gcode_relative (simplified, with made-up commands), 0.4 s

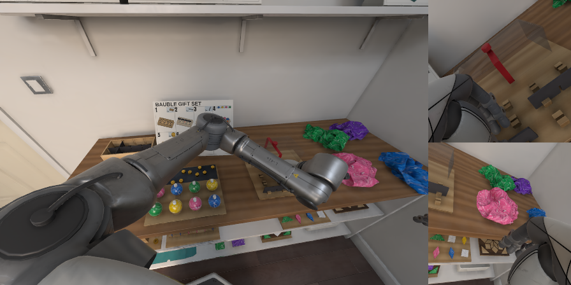R 478 -401 958, 0 0 -100, 100 0 0, 104, tips 9 -10 133, 25 112 135, 6 113 135, -11 113 131. L 574 -65 872, -1 0 -100, -82 -57 1, 16, tips 16 -34 134, 25 -67 136, 7 -67 136, -11 -43 71. Base. Head 27 40. Camera 131 36 1377, 68 35 -64, 46 -89 0

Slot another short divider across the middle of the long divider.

T2 G91 G1 X-1.2 Y0.7 Z-20.2 A-0.2 B-0.6 C0.0 S8.0
T2 M100 (thumb) 1.1 -4.2 0.0
T2 M100 (index) 0.3 5.7 0.0
T2 M100 (middle) -1.0 6.0 0.0
